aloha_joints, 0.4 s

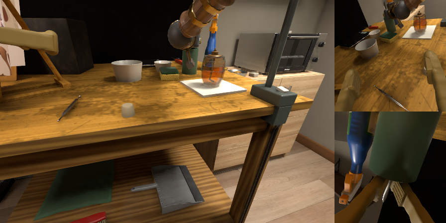R joints 101 3 20 42 -132 -47 -57, 806 -308 121, 84 -53 -14, 53 85 0, 4. L joints 77 63 94 127 32 15 49, 491 101 141, 60 -77 -22, -79 -61 0, 100. Torso joints 379. Camera 177 -26 153, 86 -25 -45, -28 -96 0
[1.351, 1.107, 1.639, 2.209, 0.566, 0.254, 0.856, 1.00, 1.757, 0.053, 0.350, 0.736, -2.296, -0.826, -0.989, 0.04, 0.379]

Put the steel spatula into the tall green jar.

[1.350, 1.107, 1.639, 2.209, 0.566, 0.254, 0.856, 1.00, 1.754, 0.052, 0.350, 0.728, -2.294, -0.824, -0.992, 0.19, 0.379]
